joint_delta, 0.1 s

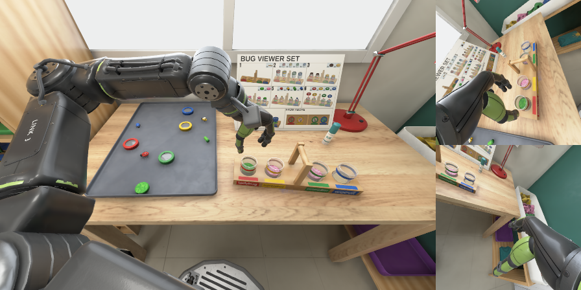R joints -37 58 100 132 95 -114 16, 195 -467 919, 0 0 -100, 99 -14 0, 96, tips 15 -12 123, 21 106 124, 4 106 125, -13 107 122, -28 104 102. L joints 105 41 -84 121 85 -67 40, 408 43 895, 1 -1 -100, -71 70 -1, 53, tips 15 -13 125, 24 -80 126, 6 -81 125, -10 -41 65, -21 -40 58. Torso joints 219. Base. Head 20 45. Camera 96 26 1191, 67 24 -71, 34 -94 0

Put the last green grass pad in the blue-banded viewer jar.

R500500500500500500500500t500500500i500500500r500500500 L473637512584534515408500t500500500i500500500r500500501l500501501 B500500500
